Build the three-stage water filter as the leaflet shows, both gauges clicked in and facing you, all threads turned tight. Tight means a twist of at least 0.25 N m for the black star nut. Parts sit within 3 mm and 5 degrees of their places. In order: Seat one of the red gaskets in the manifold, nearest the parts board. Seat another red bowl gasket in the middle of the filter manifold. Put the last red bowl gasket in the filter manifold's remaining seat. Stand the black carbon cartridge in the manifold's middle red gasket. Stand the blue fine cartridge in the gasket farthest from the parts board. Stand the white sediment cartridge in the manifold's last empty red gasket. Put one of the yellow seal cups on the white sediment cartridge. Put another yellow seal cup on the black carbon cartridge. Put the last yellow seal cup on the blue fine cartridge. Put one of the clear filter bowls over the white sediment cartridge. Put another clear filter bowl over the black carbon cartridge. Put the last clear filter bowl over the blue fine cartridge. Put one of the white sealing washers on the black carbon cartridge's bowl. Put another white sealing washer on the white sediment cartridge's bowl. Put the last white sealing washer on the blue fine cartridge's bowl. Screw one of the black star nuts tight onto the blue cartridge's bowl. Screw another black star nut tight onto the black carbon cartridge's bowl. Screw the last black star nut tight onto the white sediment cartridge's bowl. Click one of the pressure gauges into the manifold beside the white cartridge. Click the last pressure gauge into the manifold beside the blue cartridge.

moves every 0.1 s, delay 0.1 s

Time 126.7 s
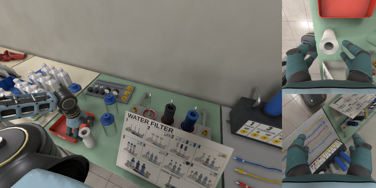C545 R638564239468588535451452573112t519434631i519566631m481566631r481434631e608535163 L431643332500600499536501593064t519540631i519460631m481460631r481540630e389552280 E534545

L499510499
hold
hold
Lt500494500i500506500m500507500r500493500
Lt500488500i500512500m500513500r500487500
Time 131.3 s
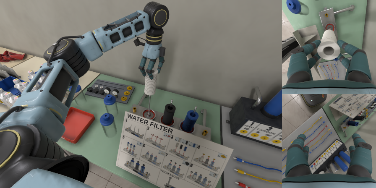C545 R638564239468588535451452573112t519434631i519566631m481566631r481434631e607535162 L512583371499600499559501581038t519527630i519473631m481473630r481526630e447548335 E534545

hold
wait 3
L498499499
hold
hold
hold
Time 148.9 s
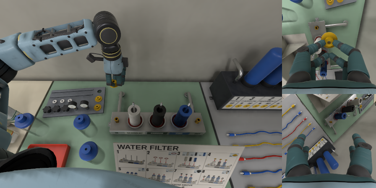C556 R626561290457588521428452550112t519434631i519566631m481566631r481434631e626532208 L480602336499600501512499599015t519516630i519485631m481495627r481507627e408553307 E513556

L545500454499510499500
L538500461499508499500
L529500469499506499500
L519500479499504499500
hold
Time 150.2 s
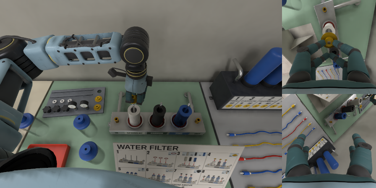C556 R626561290457588521428452550112t519434631i519566631m481566631r481434631e625532208 L498602318500600500525500597015t519516630i519485631m481495627r481507627e422555314 E513556

L498509498
L498516498
L499520499
L499519499
L499516499
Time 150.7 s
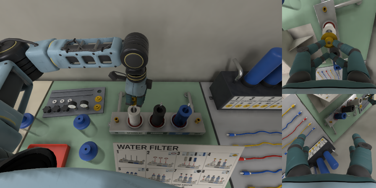C556 R626561290457588521428452550112t519434631i519566631m481566631r481434631e625532208 L498606318500600500525500597015t519516630i519485631m481495627r481507627e422557314 E513556

hold
L499504499
hold
hold
hold
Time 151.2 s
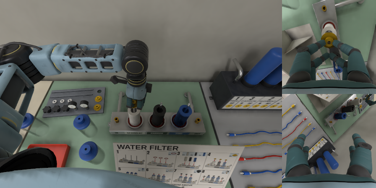C556 R626561290457588521428452550112t519434631i519566631m481566631r481434631e625532208 L498610318500600500525500597015t519516630i519485631m481495627r481507627e422559314 E513556

L498506499
L499514499
L499524499
L499529499e501508499
L499527499e501507499
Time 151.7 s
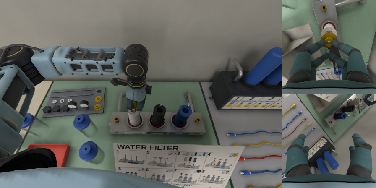C556 R626561290457588521428452550112t519434631i519566631m481566631r481434631e625532208 L498613318500600500525500597015t519516630i519485631m481495627r481507627e422560314 E513556

L498523499e501506499
L498517499e502506499
L499513499e501506499
L499508499
hold
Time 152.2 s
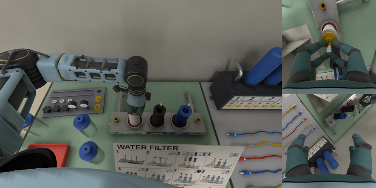C556 R626561290457588521428452550112t519434631i519566631m481566631r481434631e625532208 L498623318500600500525500597015t519516630i519485631m481495627r481507627e422563313 E513556

hold
hold
Lt500492498i500515494m500505498r500495498
Lt500497499i500505498m500502499r500498499
Lt500501500i500499500m500499500r500501500
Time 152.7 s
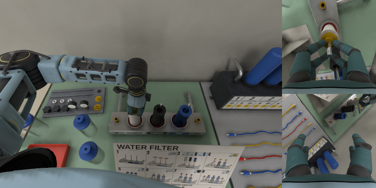C556 R626561290457588521428452550112t519434631i519566631m481566631r481434631e625532208 L498624318500600500525500597015t519516631i519485631m481495627r481507627e422564313 E513556

Lt500503500i500497500m500497500r500503500
Lt500505500i500495500m500495500r500505500
Lt500507500i500493500m500488502r500510502
Lt500504500m500487503r500511503
Lt500501500i500497500m500489503r500510503
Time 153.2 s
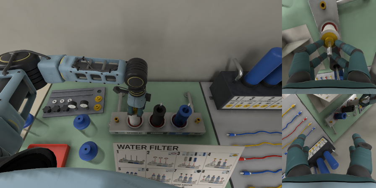C556 R626561290457588521428452550112t519434631i519566631m481566631r481434631e625532208 L498624318500600500525500597025t519522631i519480631m481489628r481512628e422564313 E513556

Lm500493502
Lr500504501
hold
hold
L499494499m500499500r500501500
L499485499
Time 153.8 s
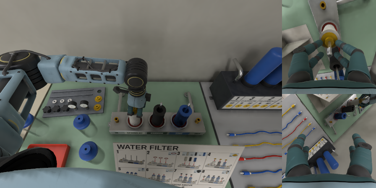C556 R626561290457588521428452550112t519434631i519566631m481566631r481434631e625532208 L498624318500600500525500597030t519523631i519477631m481478631r481522631e422564313 E513556

L498472499
L498460500t500502500i500498500m500497500r500503500
L494449503500498500500
L487446509500496501500m500498500r500502500
L471460520500490501500
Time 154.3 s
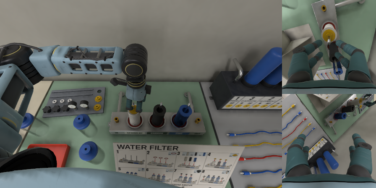C556 R626561290457588521428452550112t519434631i519566631m481566631r481434631e625532208 L498611318501600500524500597033t519524631i519476631m481475631r481525631e421559314 E513556

L457479531500484500500
L446496539500480500500
L441503543500478500500
L440505544500477501500
L440506544500477501500e470496479
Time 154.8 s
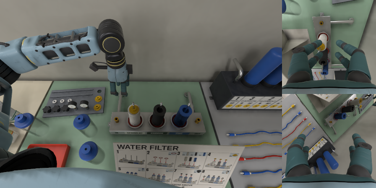C556 R626561290457588521428452550112t519434631i519566631m481566631r481434631e626532208 L480604332501600500501500600033t519525631i519475631m481475631r481525631e409555308 E513556

L441506543500478501500e475495481
L440507543501478501500
L441512542501478500500
L442520540501479500500
L448532536501481501500
